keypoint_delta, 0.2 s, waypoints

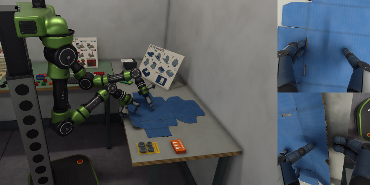R -24 803 1227, 28 96 5, -94 28 -17, 44, tips 0 -31 130, 12 30 130, -12 30 130. L 110 792 1362, 41 90 12, 20 3 -98, 99, tips 0 58 145, 12 -57 147, -12 -60 145. Base. Camera 1613, 2 46 89, 100 -4 0

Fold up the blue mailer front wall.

R504502500494502501503499502t500500500i500500500m500500500 L500522500494505507495501498t500499501i500501500m500503502 B500500500
